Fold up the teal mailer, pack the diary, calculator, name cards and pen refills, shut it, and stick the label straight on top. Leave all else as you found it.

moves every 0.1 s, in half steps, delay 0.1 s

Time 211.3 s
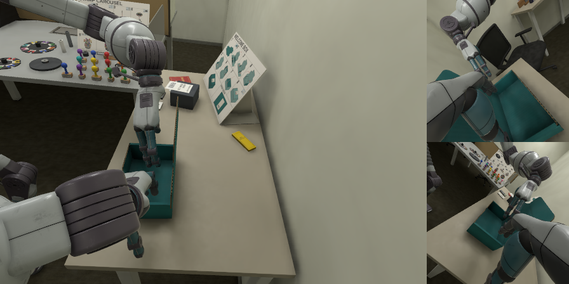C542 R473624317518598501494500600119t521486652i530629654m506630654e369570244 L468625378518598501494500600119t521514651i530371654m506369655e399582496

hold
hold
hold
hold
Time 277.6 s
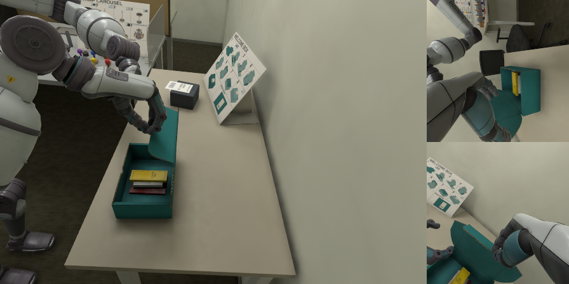C542 R470591359523597506595476522000t520550653i530565655m506563654e384605265 L464618402579553470535500594091t521498653i529387655m505387655e353577521

R436480440470448495500t501496500i500504500m500506501
R444494444472448493500t501497500i500503500m500504500
R460514451473448487500t500494501i500506501m500507501
R474532457475448481500t500498500i500503500m500503500
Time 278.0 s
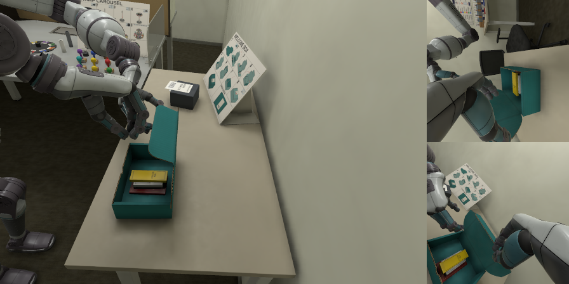C542 R458588347529596493579481559000t521547653i530568654m506568654e375595244 L464618402579553470535500594091t521498653i529387655m505387655e353577521

R482542459477448477500t500495500i500505500m500506500
R484542457477448475500t500499500i500501500m500502500
R484542457477448475500t500496500i500504500m500504500
R486544458477448477500i500502500m500502500
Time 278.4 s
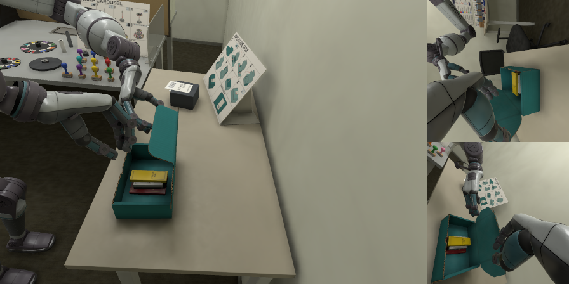C542 R456595340545589490553482583009t521544653i530572655m506573654e365591232 L464619402579553470535500594091t521498653i529387655m505387655e353577521

R493546462477448477500t500495500i500505500m500505500
R501546466479448475500t501498500i500502500m500502500
R511546474485446473500t501496500i500504500m500504500
R521546479493446472500t500498500i500502500m500501500e474444461
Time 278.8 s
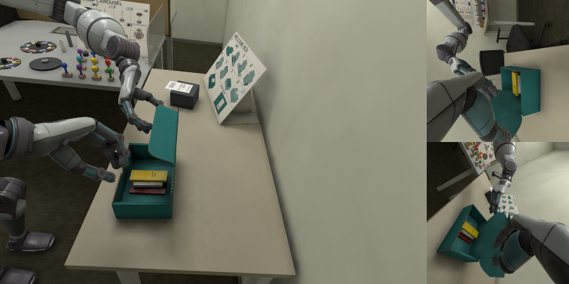C542 R455604332565576498513492599017t521539653i530576655m506577654e352581218 L464619402579553470535500594091t521498653i529387655m505387655e353577521

R527542485499452474500t500495500i500505500m500505500e491444470
R534536487499460476500t500493500i500507500m500507500e501466486
R534534491499462478500t500498500i500502500m500502500
R534534493499464480500t500497500i500503500m500503500
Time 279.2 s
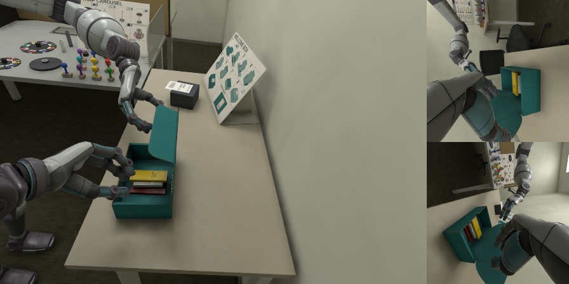C542 R461611330574565517482495598027t521535653i530581655m506582654e351574214 L464618402579553470535500594091t521498653i529387655m505387655e353577521

R534534495499464480500t500495500i500505500m500505500e503562530
R528528497499468480500t500491500i500509500m500509500e499578538
R516518497500480488500t500489500i500510500m500510500
Rt500489500i500511500m500510500
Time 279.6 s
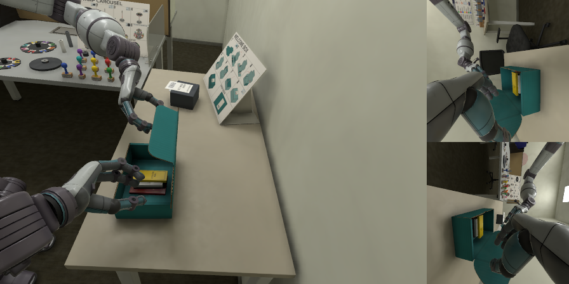C542 R467617330576555536458499591039t521529653i530588655m506588654e351584219 L464619402579553470535500594091t521498653i529387655m505387655e353577521

Rt500489500i500511500m500511500
R498500500500500500500t500489500i500511500m500511500
Rt500489500i500511500m500511500
Rt500488500i500511500m500511500
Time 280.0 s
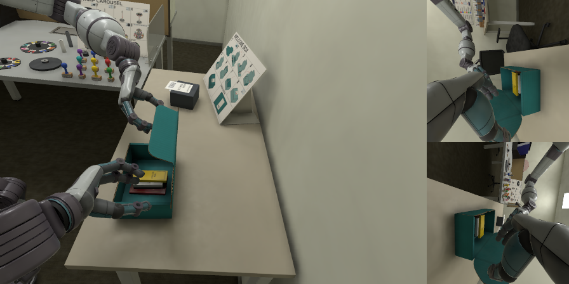C542 R468617330576553538455500589066t521515653i530602655m506602654e351586220 L464618402579553470535500594091t521498653i529387655m505387655e353577521

R502500500t500491500i500508500m500508500
Rm500505500
hold
hold
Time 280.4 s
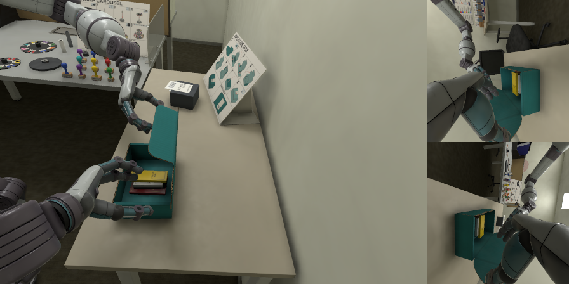C542 R468618330576553538455500589090t521503653i530613655m506613654e352586220 L464619402579553470535500594091t521498653i529387655m505387655e353577521

R520500501 L520500499
R542500500 L540500498
R554502502500498500500 L554500498500502500500
R554504502t500501500i499499500m500499500 L554502498t500498500m500502500
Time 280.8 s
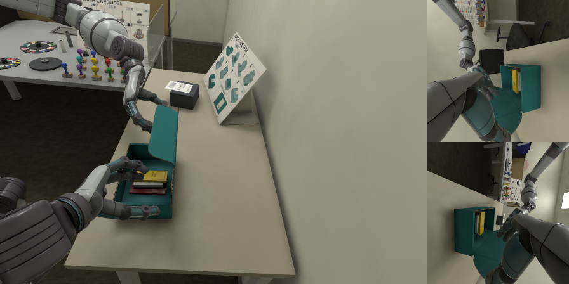C542 R473617330576553538455500589090t521503653i530613655m506613654e354587223 L469618402579553470535500594091t521498653i529387655m505387655e355578519

R550500504500498500500 L548502496500504500500t500499500i500499500m501500500
R542498506500496500500t500504500m500498500 L536500491500506500500t500494501i500502500m500502500
R527500517500490500500t500507500i500496500m500495500 L523498481500512500500t500499500i501500500
R513498526500486498500t500508500i500492500m500492500e529504523 L509500474500514500500t500496500i500503500m500505500e525508479
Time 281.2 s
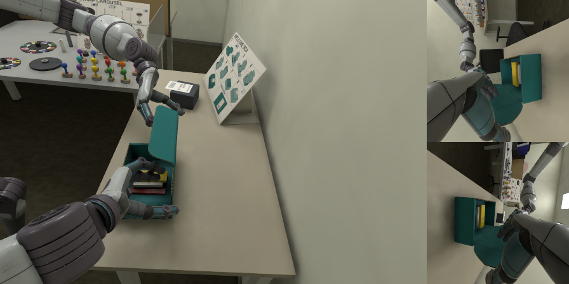C542 R483618332574553541452500588087t521505653i529612655m506612654e362590229 L478619401578553467539500592087t522495654i529387655m506388655e361582514

R499500522500498500500t500509500i500490500m500490500 L497502478502500500500t500494500i500506500m500507500
R491500514500512500500i500489500m500490500 L492500488502482500500t500502500i500509500m500510500
R484500509498524500500t500502500i500501500m500501500 L486498493500472500500t500503500i500511500m500511500
R482500507498528500500t501510500i500498500m500501500 L482496493500470500500i500511500m500505500
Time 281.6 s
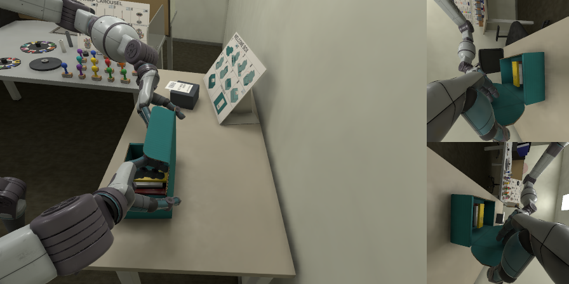C542 R483618336575553540453500588068t521512653i529600655m506601655e364590231 L478619397579554470536500593078t522494654i530395655m506397655e364581512

R486498507500530500500t501520499i500492499m500498499 L484498493500472500500t500501500i500504500m500505500
R486500507500530500500t502526497i500486499m500493499 L488500490500472500500i500504500m500506500
R486500511500530500500 L487500486498472500500i500505500
R485500515500530500500t501522495i500486497m500487498 L487498484498470498500t500491500i500505499m500501499
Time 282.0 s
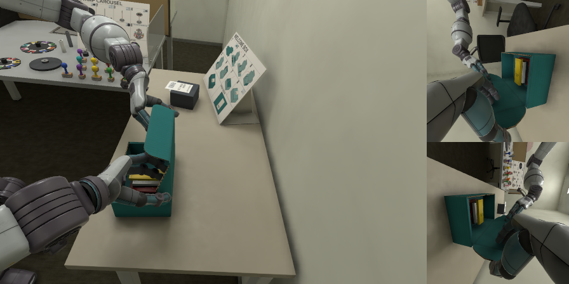C542 R480618336581554523473501596045t522530652i529591654m506599654e361587227 L475619396583554487516500599076t521500653i530403655m506404655e363580514

R485500519500528498500t501516497i500488498m500488499 L487498484500470498500t501479501i500510499m500503499
R487500519500528498500t500508499i500493499 L489500482500468498500t501469499i500514497m500506498
R487500519500530500500t498483504i500509503m500501502 L489500482500468500500t501473499
R487500521502530500500t498486504i500507503m500503502 L487500478500470500500t500477497i500513498m500511499
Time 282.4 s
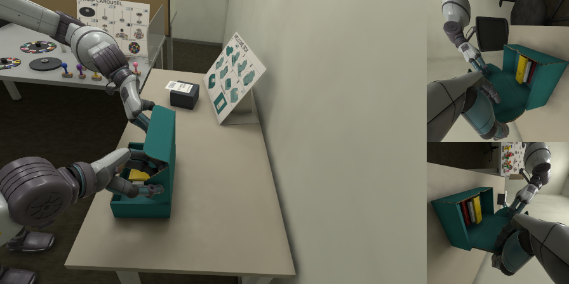C542 R478618338584553506492500600022t523541650i529580652m506586653e358591227 L473619394584553504496500600047t522480653i530417653m506409653e358595507

R485500525500530498500t499493502 L487500474502472498500t500484497i500511498m500511499
R485500527500526498500t501500500i500499500m500499500 L487500472502476498500t500491498i500507499
R487496519500510500500t501502500i500495500m500495501 L487498480500492500500t500494498i500504499
R492496508500492500500i500493500m500494500 L492494490500510500500t500497499i500500501m500501500
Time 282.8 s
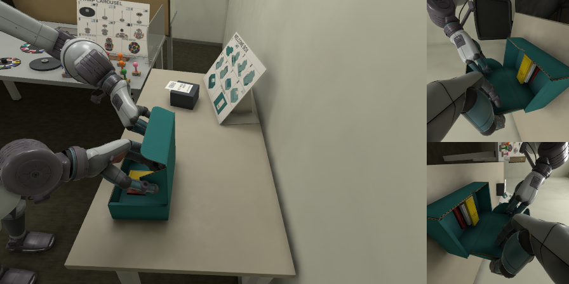C542 R475618342584553492510499600040t521527654i529586655m506589654e355605237 L471619390583553518479500598020t523465651i530428651m506421652e357609496

R496494500498478498500i500494500m500492500 L498494498502522500500t500496499i500501500
R498498500500474500500i500494500 L500496500500526500500t500494499i500502500m500501500
R502496496500482500500i500494500m500495500 L500496502500518500500t501484496i500512497m500511499
Rm500495500 Lm500511499
